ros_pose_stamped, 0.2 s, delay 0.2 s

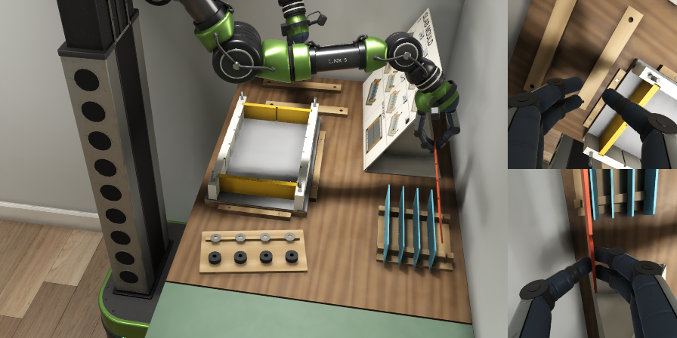R 714 -158 1026, 16 -13 -98, -99 1 -16, 0, tips 0 -7 144, 12 7 146, -12 7 146. L 371 177 1009, 11 10 -99, 42 -91 -4, 22, tips 0 20 145, 12 -19 146, -12 -19 146. Base. Camera 496 -1257 1833, -14 75 -64, 98 17 0
right_pose: {position: {x: 0.7139, y: -0.1583, z: 1.0262}, orientation: {x: -0.696, y: 0.711, z: -0.102, w: 0.011}}
right_gripper: {position: 0.0000}
right_thumb: {thumb_x: 0.0000, thumb_y: -0.0070, thumb_z: 0.1437}
right_index: {index_x: 0.0115, index_y: 0.0070, index_z: 0.1459}
right_middle: {middle_x: -0.0115, middle_y: 0.0065, middle_z: 0.1459}
left_pose: {position: {x: 0.3706, y: 0.1768, z: 1.0094}, orientation: {x: -0.974, y: -0.214, z: -0.064, w: 0.035}}
left_gripper: {position: 0.0217}
left_thumb: {thumb_x: 0.0000, thumb_y: 0.0199, thumb_z: 0.1449}
left_index: {index_x: 0.0115, index_y: -0.0189, index_z: 0.1464}
left_middle: {middle_x: -0.0115, middle_y: -0.0188, middle_z: 0.1464}
base: {forward: 0.0000, left: 0.0000, turn_left: 0.000}

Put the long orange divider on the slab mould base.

right_pose: {position: {x: 0.6007, y: -0.1063, z: 1.0721}, orientation: {x: -0.701, y: 0.698, z: -0.129, w: -0.066}}
right_thumb: {thumb_x: 0.0000, thumb_y: 0.0158, thumb_z: 0.1297}
right_index: {index_x: 0.0115, index_y: -0.0124, index_z: 0.1357}
right_middle: {middle_x: -0.0115, middle_y: -0.0125, middle_z: 0.1352}
left_pose: {position: {x: 0.3702, y: 0.1771, z: 1.0095}, orientation: {x: -0.974, y: -0.214, z: -0.064, w: 0.035}}
left_gripper: {position: 0.0220}
left_thumb: {thumb_x: 0.0000, thumb_y: 0.0196, thumb_z: 0.1450}
left_index: {index_x: 0.0115, index_y: -0.0192, index_z: 0.1465}
left_middle: {middle_x: -0.0115, middle_y: -0.0191, middle_z: 0.1465}
